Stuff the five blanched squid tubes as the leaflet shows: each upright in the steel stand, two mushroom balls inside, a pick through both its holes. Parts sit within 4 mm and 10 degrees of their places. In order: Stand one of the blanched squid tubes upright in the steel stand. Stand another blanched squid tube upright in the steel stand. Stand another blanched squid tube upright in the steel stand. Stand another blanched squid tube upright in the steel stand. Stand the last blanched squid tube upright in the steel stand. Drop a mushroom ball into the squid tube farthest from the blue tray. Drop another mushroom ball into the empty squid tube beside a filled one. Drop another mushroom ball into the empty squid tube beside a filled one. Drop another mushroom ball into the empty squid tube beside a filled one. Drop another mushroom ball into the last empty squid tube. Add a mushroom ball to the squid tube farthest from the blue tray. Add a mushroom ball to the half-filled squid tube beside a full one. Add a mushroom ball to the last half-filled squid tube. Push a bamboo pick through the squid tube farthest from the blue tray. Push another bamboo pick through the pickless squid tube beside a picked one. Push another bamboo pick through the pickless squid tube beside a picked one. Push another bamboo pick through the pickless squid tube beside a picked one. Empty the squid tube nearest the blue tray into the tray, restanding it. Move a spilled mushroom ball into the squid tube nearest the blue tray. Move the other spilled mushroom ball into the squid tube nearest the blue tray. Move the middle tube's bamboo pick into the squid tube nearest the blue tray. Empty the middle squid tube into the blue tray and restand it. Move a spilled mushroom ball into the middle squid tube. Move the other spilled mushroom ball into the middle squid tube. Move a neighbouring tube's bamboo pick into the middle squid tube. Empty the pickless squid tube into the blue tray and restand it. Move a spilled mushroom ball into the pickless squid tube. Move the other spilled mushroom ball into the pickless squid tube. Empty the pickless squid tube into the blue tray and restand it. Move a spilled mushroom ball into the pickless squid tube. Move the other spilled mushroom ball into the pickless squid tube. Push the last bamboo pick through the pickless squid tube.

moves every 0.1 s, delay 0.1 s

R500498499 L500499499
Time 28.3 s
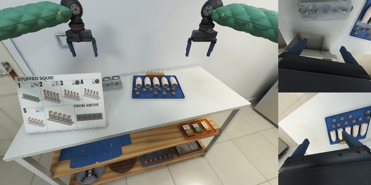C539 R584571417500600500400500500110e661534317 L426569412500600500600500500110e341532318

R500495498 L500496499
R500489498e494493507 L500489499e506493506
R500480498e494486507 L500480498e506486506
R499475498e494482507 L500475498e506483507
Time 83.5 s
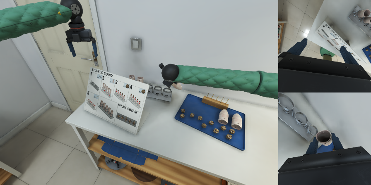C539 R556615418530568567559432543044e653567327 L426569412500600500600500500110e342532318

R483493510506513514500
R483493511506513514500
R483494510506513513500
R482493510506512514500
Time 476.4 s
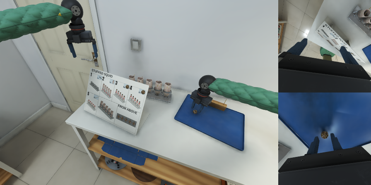C539 R595654388500600500564500424039e678581292 L426570412500600500600500500110e341532319

R499504499501500500497
hold
hold
hold
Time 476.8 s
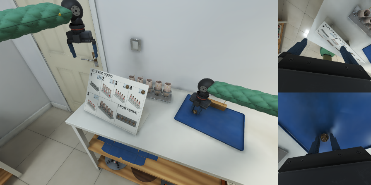C539 R595657387500600500564500424033e677583292 L426571412500600500600500500110e341532318

R500499499500500500497
hold
R500499499500500500497
hold
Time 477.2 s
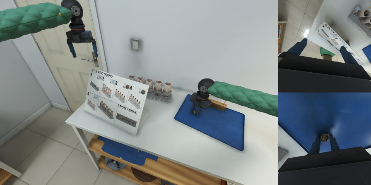C539 R595658387500600500564500424030e677583292 L426570412500600500600500500110e341532319

R499498499
hold
R499499499
R500502499
R500503499
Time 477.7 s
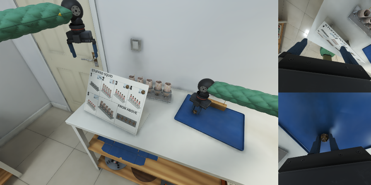C539 R595658387500600500564500424027e677583292 L426570412500600500600500500110e341532319

hold
hold
hold
R499486499500500499497
R498473500500500499496
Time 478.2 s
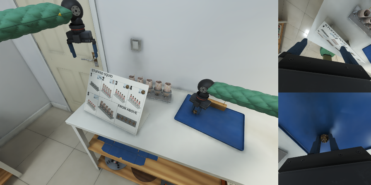C539 R595659388500600500564500424027e677583292 L426571412500600500600500500110e341532319

R493461504500501500509e496489512
R486456508500502500500
R475460516500507500497
R465467523500512500500
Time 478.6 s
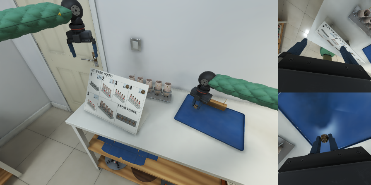C539 R592645389500600500563500423027e677578295 L426570412500600500600500500110e341532319

R460473527500516500500
R459474528500518500509
R458475528500520500509e464500545
R458476528500520500500e462499544
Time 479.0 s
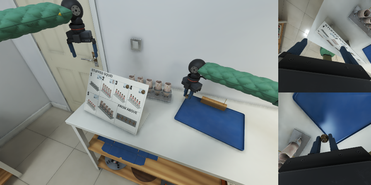C539 R579634399500600500549500413026e667579310 L426570412500600500600500500110e341532319

R458477528501519500500e460498543
R458480528501519500500
R457482529501519500500
R456484530500519500500
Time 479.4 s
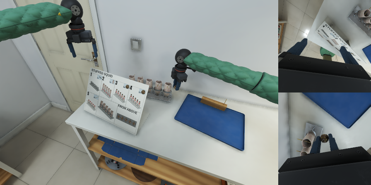C539 R562625411500600500522500402026e652577326 L426570412500600500600500500110e341532318

R457486530501519500500
R456488530501519500500
R456490529501519500500
R456492530501518500500e446498531
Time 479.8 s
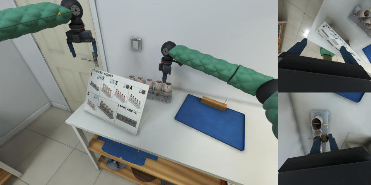C539 R541619425500600500490500400026e634577340 L426570412500600500600500500110e342532318

R457494530501515500500e445496529
R458498529501512501500e445498526
R475511518
R490521507501502500500
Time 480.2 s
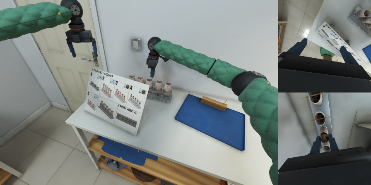C539 R523617438500600500468500405026e615575351 L426570412500600500600500500110e342532318

R501521500
R502514498
R502507498
R501505499
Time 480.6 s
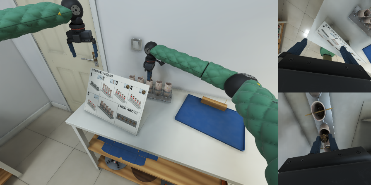C539 R520624440500600501466501406026e612579352 L427570412500600500600500500110e342532318

R500503499
R500502499
hold
hold
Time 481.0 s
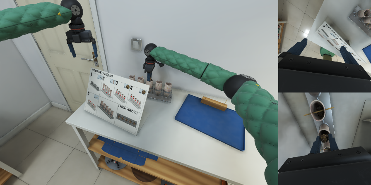C539 R520627440500600501466501406026e611580352 L426570412500600500600500500110e342532318

hold
hold
hold
R502499498
